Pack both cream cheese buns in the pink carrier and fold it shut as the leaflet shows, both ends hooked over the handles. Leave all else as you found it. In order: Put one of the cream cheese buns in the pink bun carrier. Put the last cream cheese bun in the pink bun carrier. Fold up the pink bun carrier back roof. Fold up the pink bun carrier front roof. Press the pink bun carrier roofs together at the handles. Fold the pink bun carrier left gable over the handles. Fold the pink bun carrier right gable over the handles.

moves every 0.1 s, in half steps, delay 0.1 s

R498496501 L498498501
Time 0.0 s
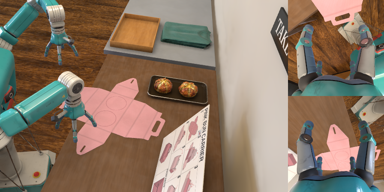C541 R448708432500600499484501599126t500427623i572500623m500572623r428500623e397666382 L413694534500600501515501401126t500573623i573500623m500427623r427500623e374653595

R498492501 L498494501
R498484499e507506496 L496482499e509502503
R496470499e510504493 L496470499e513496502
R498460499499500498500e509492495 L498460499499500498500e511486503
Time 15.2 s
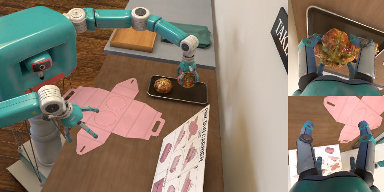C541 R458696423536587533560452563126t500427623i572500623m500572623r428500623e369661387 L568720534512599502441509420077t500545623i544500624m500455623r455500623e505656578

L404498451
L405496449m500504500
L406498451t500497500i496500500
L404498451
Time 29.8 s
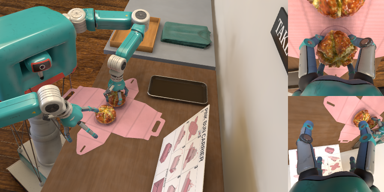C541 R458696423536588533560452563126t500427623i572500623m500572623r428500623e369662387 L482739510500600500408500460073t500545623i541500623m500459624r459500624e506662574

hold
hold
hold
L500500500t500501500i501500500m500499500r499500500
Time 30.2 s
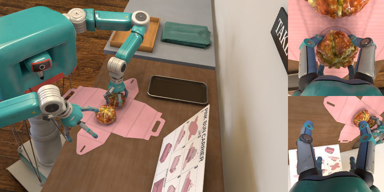C541 R458696423536587533560452563126t500427623i572500623m500572623r428500623e369662387 L482741510500600500408500460073t500545623i541500623m500459624r459500624e506663574

Lt500510501i511500501m500489501r489500501
Lt500516501i522500501m500478501r478500501
Lt500516500i523500499m500477499r477500499
Lt500513499
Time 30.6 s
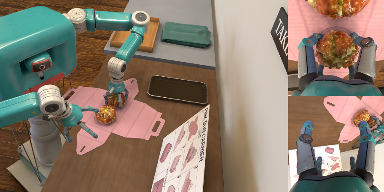C541 R458696423536587533560452563126t500427623i572500623m500572623r428500623e369662387 L482742510500600500408500460100t500558624i555500625m500444625r444500625e506663574

Lt500509499m500492498
hold
hold
Lt500499500i501500500
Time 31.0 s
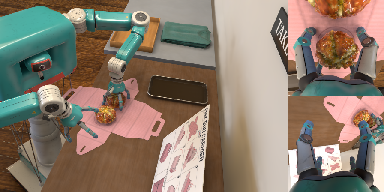C541 R458696423536587533560452563126t500427623i572500623m500572623r428500623e369662387 L482742510500600500408500460122t500568623i566500623m500433623r433500623e506663574

hold
L498488501
L499470502
L499454502
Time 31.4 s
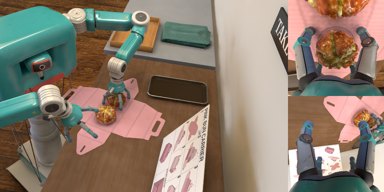C541 R458696423536587533560452563126t500427623i572500623m500572623r428500623e369662387 L482741510500600500408500460121t500568623i567500623m500433623r433500623e506663574

L498446501
L498436501
L499426502
L499438502
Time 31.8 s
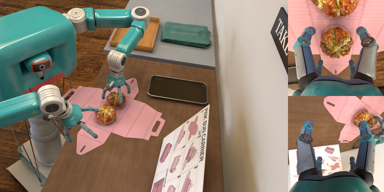C541 R458696423536587533560452563126t500427623i572500623m500572623r428500623e369662387 L482730510500600500408500460121t500568623i567500623m500433623r433500623e506657576

L498468501
L498488501
hold
hold
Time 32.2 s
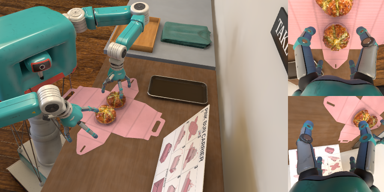C541 R458696423536587533560452563126t500427623i572500623m500572623r428500623e369662387 L482722510500600500408500460121t500568623i567500623m500433623r433500623e505652577

hold
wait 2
L501500502
hold
hold
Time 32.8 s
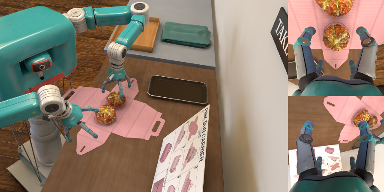C541 R458696423536587533560452563126t500427623i572500623m500572623r428500623e369662387 L482722510500600500408500460121t500568623i567500623m500433623r433500623e505653577

hold
Li502500500r498500500
Lt500502500i507500498m500498500r492500498
Lt500503500i519500492m500496500r480500492
Lt500504500i521500490m500495500r479500490
Lt500503500i517500491r484500491
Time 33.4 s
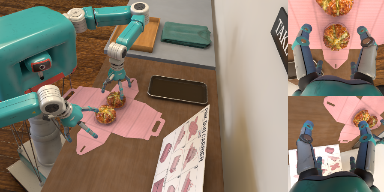C541 R458696423536587533560452563126t500427623i572500623m500572623r428500623e369662387 L482722510500600500408500460126t500570623i579500619m500430623r420500619e505653577

Lt500502500i510500494r490500493
Li506500495r493500495
Li505500496r495500496
Lr497500497
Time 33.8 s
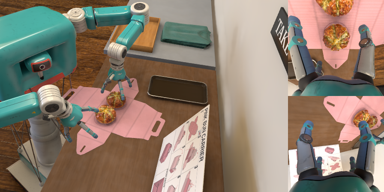C541 R458696423536587533560452563126t500427623i572500623m500572623r428500623e369662387 L482722510500600500408500460126t500573623i594500610m500427623r405500610e505653577

R512502507501500498500t500508500i492500500m500492500r508500500 L512498492500506500500t500492500m500509500
R537510518507502494500t500512500i488500500m500488500r512500500 L540498473500520500500t500488500m500513500e502496487
R554516528512504490500t500511500i489500500m500489500r511500500 L559500461500530500500t500489500m500512500
R559518528513504488500t500509499i490500499m500490499r510500499 L564502456499534498500t500491499m500511499r499500500
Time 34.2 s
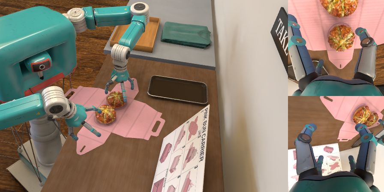C541 R465698427539584536559446560110t500438623i561500624m500561624r439500624e374665389 L490723505499600500404500472109t500562624i596500608m500439623r404500608e505653574

R559518528513504488500t500506500i491500500m500491500r509500500 L565500458499534498500t500494500m500511500
R559516528511502488500t500505500i496500500m500496500r504500500 L565500458498534499500t500495500m500512500
R559516528511502486500t500500501i497500500m500497500r503500500 L565500458498534501500t500495500m500513500
R557518529511504486500t500505501i484500500m500484500r516500500 L565500458500534500500t500493500m500512497
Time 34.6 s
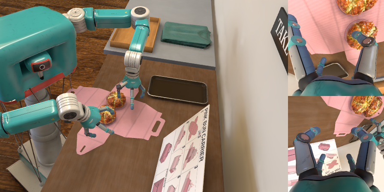C541 R478702433547577543555436554097t500444624i554500623m500554623r446500623e382671394 L504724496499600500400499497088t500554623i596500608m500452623r403500608e506655567

R557518529513504488500t500501500i498500500m500498500r502500500 L563500458499534498500t500492500m500512493
R559516528513504488500t500502500i497500500m500497500r503500500 L563500458499534498500t500492500m500513489
R559516530511504488500t500500499i506500499m500506499r494500499 L565502458499532498500t500492499m500512491
R557518529511504488500t500501499 L565504458499532498500t500492496m500511494
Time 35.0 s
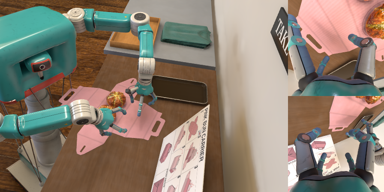C541 R491707439555568548550427546089t500447624i549500623m500549623r451500623e391678401 L518724486499600500402499522062t500545623i596500608m500469613r404500608e506659557

R557518529511502488500 L564512462499528498500t500491493m500510498
R559518528511502486500i502500500m500502500r498500500 L562526465498520499500t500489490m500506499
R559516528512504486500 L564542468498512499500t500488492m500505500
R557516529513504488500 L563556473t500490495m500503500
